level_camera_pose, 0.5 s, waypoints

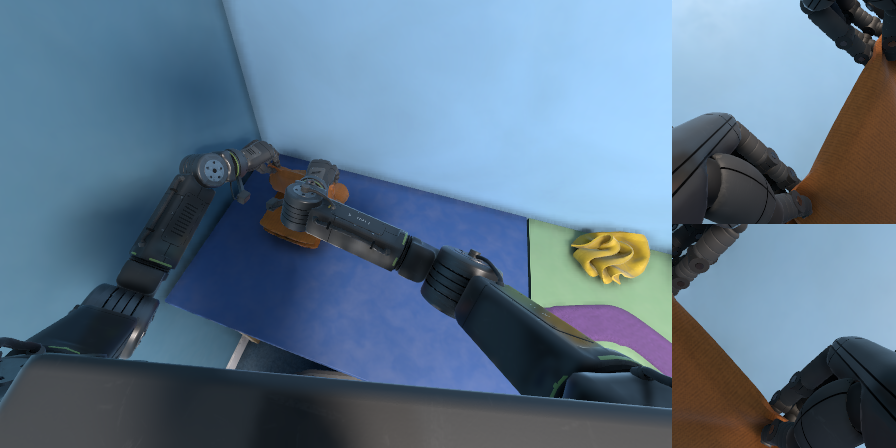R -34 524 461, 18 89 43, 11 -45 89, 1, tips 12 30 104, 18 45 106, 2 44 107, -10 38 102, -23 40 92. L -158 524 510, 17 89 42, -66 42 -62, 0, tips 16 -31 105, 18 -44 106, 4 -42 106, -11 -38 102, -23 -40 92. Base. Head 4 57. Camera 1497, 0 84 54, 100 0 0
R492631365518589543511455589001t500500500i500500500m500500500r500500500l500500500 L461631378517589542434542438000t500500500i500500500m500500500r500500500l500500500 B500500500 E500500

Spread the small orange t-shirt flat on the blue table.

R496619368518588543514454588000t507538477i496474486m502485492r501496498 L465619381517589542434542438000t502461476i496527486m500512493
